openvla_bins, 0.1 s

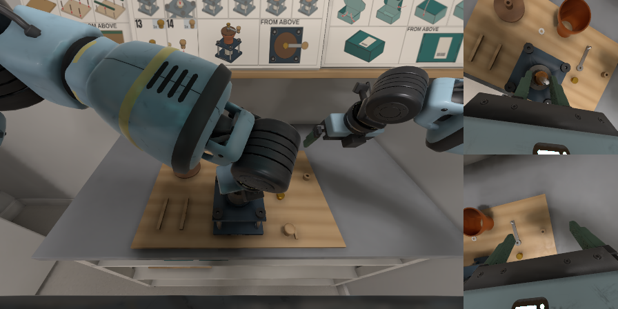R 278 -34 479, 0 31 95, 100 0 0, 110. L 19 70 397, -11 32 94, 97 -18 17, 35. Base. Head 0 46. Camera 1352, 0 -70 -72

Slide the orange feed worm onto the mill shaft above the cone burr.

128 128 128 128 128 128 254 128 128 128 128 128 128 87 128 128 128 128 128
